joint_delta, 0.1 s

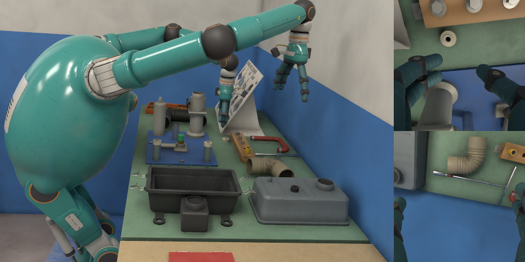R joints 131 70 -89 59 107 -105 -73, 589 -362 302, 0 0 -100, 0 100 0, 126, tips 0 -75 146, 12 74 147, -12 74 147. L joints 124 35 -96 78 -71 76 -49, 539 0 93, -1 0 -100, -41 -91 0, 40, tips 0 29 146, 12 -28 146, -12 -28 147. Torso joints 410. Base. Camera -125 -1424 572, 35 88 -32, 94 -34 7

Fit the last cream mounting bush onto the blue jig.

R499500500500500500500500t500500500i500500500m500500500 L486488477446505485541501t500500500i500500500m500500500 B500500500
